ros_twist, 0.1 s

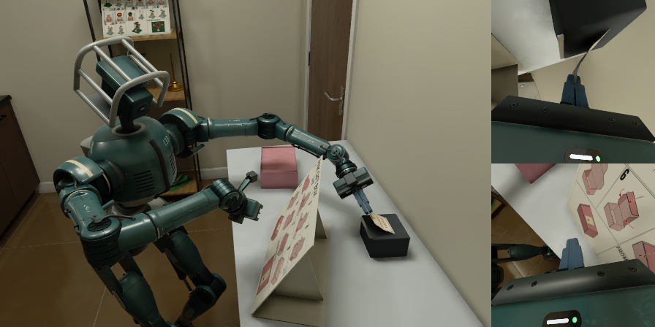R 442 53 139, -2 64 -77, 100 3 0, 0. L 728 249 135, 69 -58 -44, 72 48 50, 0. Base. Camera 938 -705 826, -49 72 -49, 84 53 -5

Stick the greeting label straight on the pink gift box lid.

right_twist: {linear: {x: 0.000, y: 0.000, z: 0.000}, angular: {x: 0.00, y: 0.00, z: 0.00}}
right_gripper: {position: 0.000}
left_twist: {linear: {x: 0.015, y: 0.010, z: 0.168}, angular: {x: 0.00, y: 0.00, z: 0.00}}
left_gripper: {position: 0.000}
cmd_vel: {linear: {x: 0.000, y: 0.000}, angular: {z: 0.00}}
